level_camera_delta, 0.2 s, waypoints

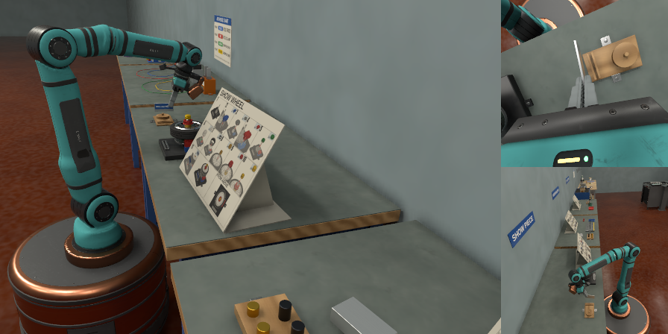R -327 435 1652, -36 93 -8, -21 0 98, 3. Base. Camera 535, 2 40 92, 100 -4 0

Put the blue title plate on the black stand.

R505479451499525500497 B500500500
